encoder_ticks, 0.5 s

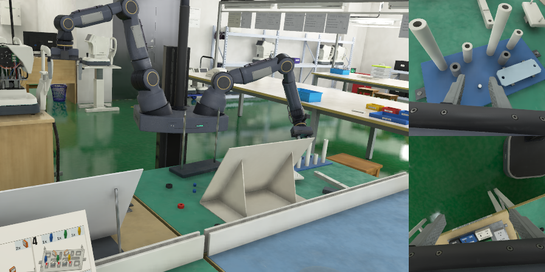R joints 58 -4 -6 92 -9 74 -63, 182 -566 1150, 0 0 -100, 0 100 0, 110. L joints 77 50 -18 83 74 62 31, 234 643 823, 71 -8 -70, -11 -99 0, 40. Torso joints 584. Base. Camera 1974 -493 1389, -92 30 -26, 29 95 7
2711,2002,1977,3092,1942,2893,1326,110,2926,2621,1847,2998,2889,2755,2399,40,584,0,0,2048

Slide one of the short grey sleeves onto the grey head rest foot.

2711,2002,1977,3092,1942,2893,1326,110,3011,2655,1924,3036,3067,2761,2322,40,584,0,0,2048
